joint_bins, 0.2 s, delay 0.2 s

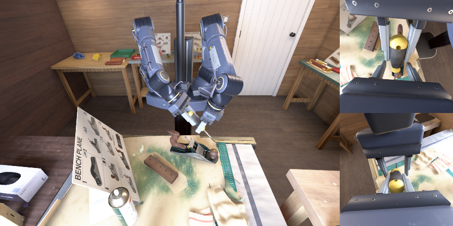R joints -42 46 -19 85 50 42 -86, 507 161 239, 12 69 -71, 98 -18 -1, 31. L joints -29 41 -50 82 -148 -76 -125, 511 190 215, -6 -36 -93, -98 19 -1, 56. Torso joints 588. Base. Camera 1038 204 670, -77 -22 -59, -24 97 -5

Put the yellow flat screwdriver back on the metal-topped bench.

128 128 128 128 128 128 128 1 128 128 128 128 128 128 128 37 128 128 128 128
